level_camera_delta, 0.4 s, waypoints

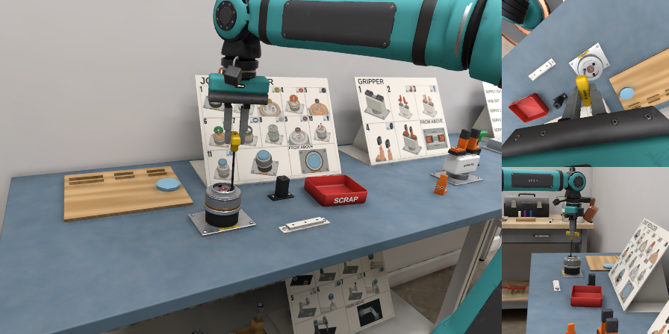R -14 217 698, 0 100 0, -99 0 -13, 17. Camera 1258, 3 37 93, 100 -8 0

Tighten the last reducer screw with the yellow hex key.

R502501500500527500491
